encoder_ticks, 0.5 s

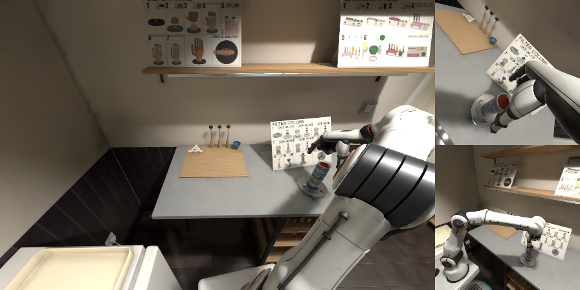R joints 61 19 79 12 87 -108, 459 -447 1098, 1 0 -100, 98 22 1, 95, tips 22 -14 176, 22 143 177, 9 62 105, -14 57 94, -30 55 85. Torso joints 469. Base. Camera 27 139 1553, 81 -14 -57, -17 -99 0
2745,2267,2949,2183,3043,823,95,22,-14,176,22,143,177,9,62,105,-14,57,94,-30,55,85,469,0,0,2048

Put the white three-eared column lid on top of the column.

2612,2147,3123,2241,2879,966,66,21,2,177,21,114,178,9,62,105,-14,57,93,-30,55,84,469,0,0,2048
